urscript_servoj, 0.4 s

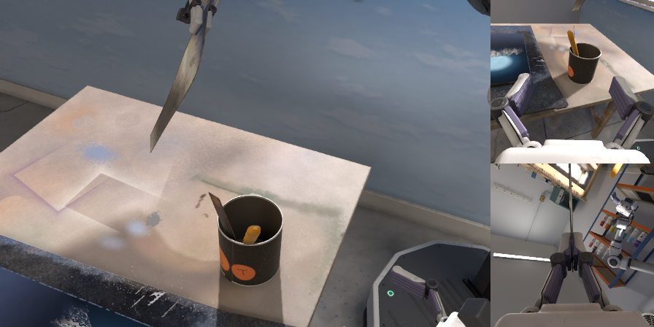R joints 139 26 85 64 -68 25, 659 -242 362, 34 91 -24, -85 19 -49, 0. L joints 124 25 108 89 -68 16, 587 187 192, 43 -89 -14, -89 -44 6, 96. Torso joints 597. Camera 832 431 698, -25 -70 -67, -94 34 0
servoj([2.4229, 0.4584, 1.4861, 1.1255, -1.1786, 0.4372]) # right
rq_move(254) # right
servoj([2.1640, 0.4445, 1.8861, 1.5577, -1.1822, 0.2870]) # left
rq_move(0) # left
set_torso([0.597])

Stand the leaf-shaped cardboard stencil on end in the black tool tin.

servoj([2.4542, 0.2741, 1.4283, 1.1823, -1.2985, 0.8254]) # right
rq_move(255) # right
